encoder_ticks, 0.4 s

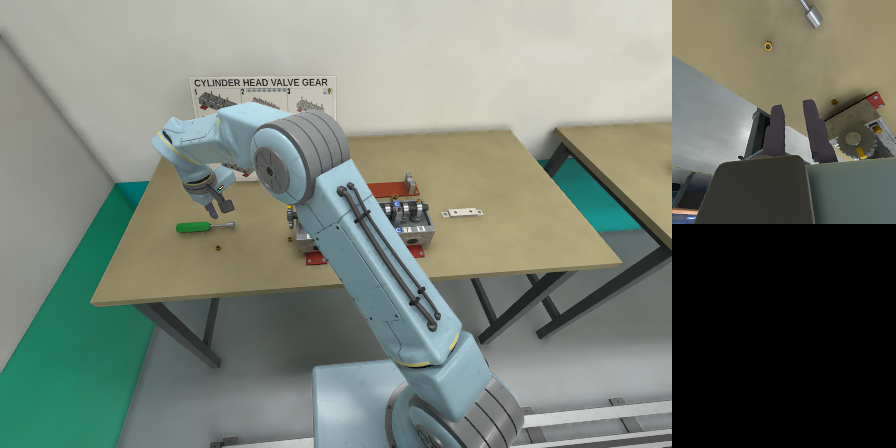R joints -36 47 15 70 -34 77 -26, 515 432 153, 0 -1 -100, 83 -56 0, 20. Torso joints 490. Base. Camera 17 178 674, 64 -5 -76, -8 -100 0
1641,2587,2220,2839,1659,2922,1753,20,490,0,0,2048

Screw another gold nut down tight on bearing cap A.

1599,2688,2217,2781,1659,2868,1787,20,490,0,0,2048
